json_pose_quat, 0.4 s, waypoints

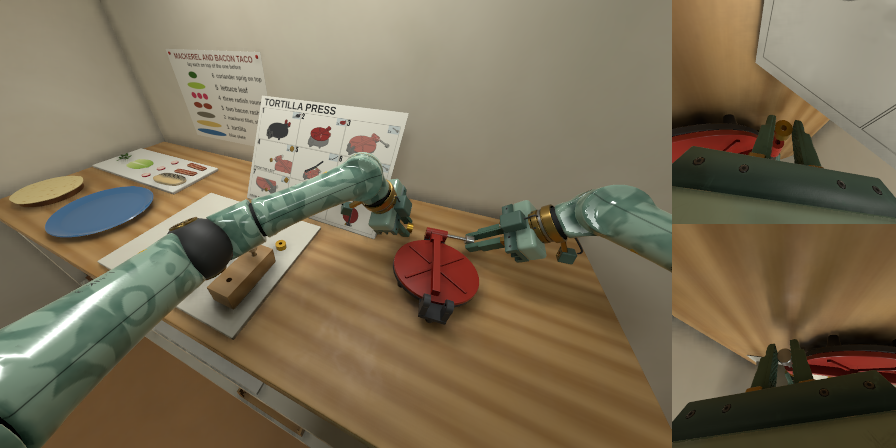R 637 -217 36, 31 62 -72, -95 13 -29, 19. L 656 -67 42, 34 -53 -77, 87 -12 47, 24. Base. Head 11 40. Camera 202 16 406, 76 15 -64, 19 -98 0
{"right": {"position": [0.637, -0.217, 0.036], "rotation": [0.351, -0.648, 0.665, 0.125], "gripper": 0.019}, "left": {"position": [0.656, -0.067, 0.042], "rotation": [0.336, 0.749, 0.571, -0.026], "gripper": 0.024}, "base": [0.000, 0.000, 0.000], "head": [0.192, 0.690]}

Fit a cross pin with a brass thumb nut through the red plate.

{"right": {"position": [0.637, -0.213, 0.036], "rotation": [0.351, -0.640, 0.673, 0.118], "gripper": 0.000}, "left": {"position": [0.653, -0.076, 0.042], "rotation": [0.295, 0.750, 0.589, -0.063], "gripper": 0.000}, "head": [0.190, 0.691]}
